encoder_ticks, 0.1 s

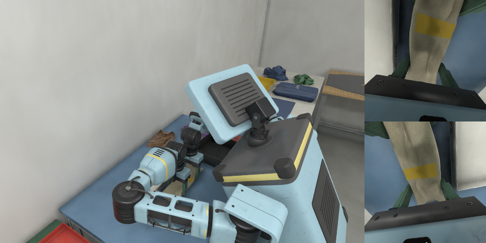R joints 143 20 -116 113 105 -65 -4, 424 -53 22, 0 2 -100, 100 -1 0, 68. L joints 123 26 -94 114 92 -87 -2, 422 64 22, 0 1 -100, -100 0 0, 68. Torso joints 362. Base. Camera -28 707 821, 47 -72 -50, -84 -54 -1
3678,2271,731,3335,3241,1306,1998,68,3452,2338,979,3347,3092,1061,2030,68,362,0,0,2048

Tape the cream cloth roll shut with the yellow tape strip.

3682,2273,737,3333,3247,1300,1994,64,3457,2338,983,3351,3097,1057,2034,64,362,0,0,2048
